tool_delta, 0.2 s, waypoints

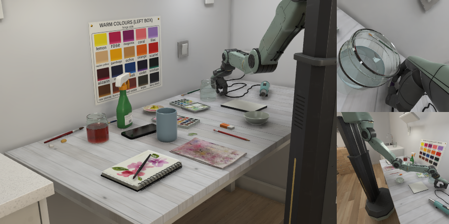R 270 548 1982, 18 98 10, -43 -2 90, 5, tips 23 37 128, 24 71 130, 8 52 85, -13 48 76. Base. Camera 557, -1 31 95, 100 2 0

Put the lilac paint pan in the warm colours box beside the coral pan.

R498497477498505501495t500503499i500497499m500500496r500500497 B500500500
